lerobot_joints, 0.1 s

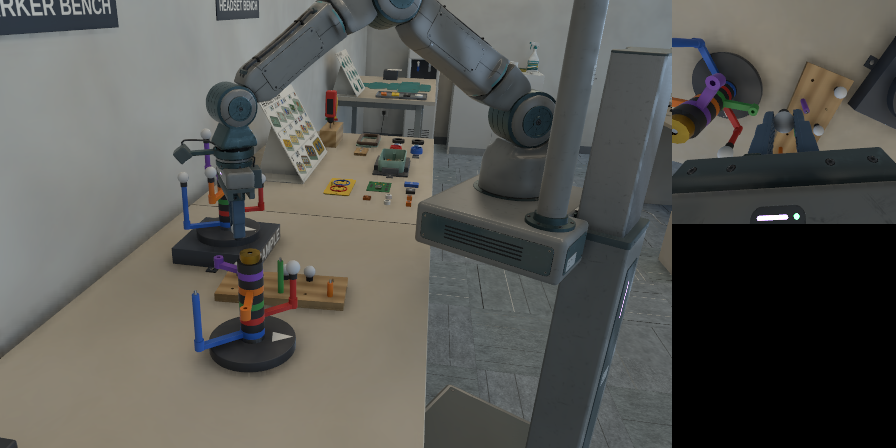R joints -51 49 16 79 -15 55 12, 358 533 176, 0 -1 -100, 86 -51 0, 22. Torso joints 603. Base. Camera -360 1142 563, 58 -72 -37, -77 -63 3
{"j1.pos": -51.1, "j2.pos": 49.2, "j3.pos": 16.2, "j4.pos": 78.6, "j5.pos": -15.4, "j6.pos": 54.7, "j7.pos": 11.7, "grip.pos": 20, "t1.pos": 603.4, "forward.pos": 0.0, "left.pos": 0.0, "turn_left.pos": 0.0}

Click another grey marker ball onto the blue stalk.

{"j1.pos": -55.6, "j2.pos": 53.1, "j3.pos": 17.6, "j4.pos": 67.3, "j5.pos": -15.8, "j6.pos": 62.0, "j7.pos": 10.3, "grip.pos": 1, "t1.pos": 603.4, "forward.pos": -0.1, "left.pos": 0.0, "turn_left.pos": 0.0}
